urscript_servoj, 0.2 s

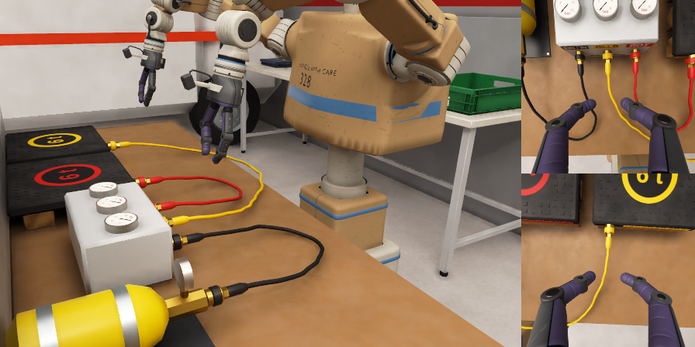R joints 134 61 -123 99 -79 11 -146, 427 -454 185, 26 0 -97, 1 -100 0, 37, tips 0 -27 146, 0 26 146. L joints 125 11 -112 97 -70 16 -95, 449 127 185, 25 0 -97, 0 -100 0, 36, tips 0 27 146, 0 -26 147. Torso joints 472. Base. Camera 766 900 448, -45 -82 -35, -88 48 1
servoj([2.3462, 1.0692, -2.1545, 1.7303, -1.3827, 0.1984, -2.5395]) # right
rq_move(181) # right
set_thumb([0.000, -0.027, 0.146]) # right
set_index([0.000, 0.026, 0.146]) # right
servoj([2.1837, 0.1837, -1.9586, 1.6847, -1.2136, 0.2826, -1.6499]) # left
rq_move(182) # left
set_thumb([0.000, 0.027, 0.146]) # left
set_index([0.000, -0.026, 0.147]) # left
set_torso([0.472])
set_base([0.000, 0.000, 0.0000])

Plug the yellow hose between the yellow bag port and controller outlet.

halt
